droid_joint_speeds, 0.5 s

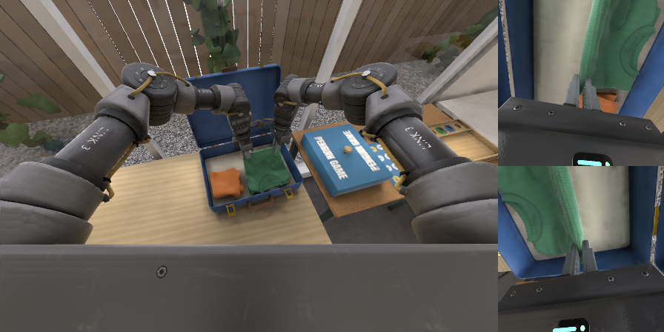R joints 87 5 -122 56 -61 24 40, 598 -124 94, -14 8 -99, 95 28 -11, 7. L joints 87 -2 -119 65 -56 16 87, 561 6 95, -7 -15 -99, -96 -27 11, 7. Torso joints 807. Base. Head 0 58. Camera 120 0 708, 53 0 -85, 0 -100 0

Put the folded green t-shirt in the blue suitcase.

[-0.16, -0.20, -0.17, -0.47, 0.09, 0.19, -0.15, 0.96, -0.13, -0.09, -0.10, -0.33, 0.07, 0.08, -0.15, 0.95, 0.000, 0.000, 0.000, 0.000, 0.00, 0.00]
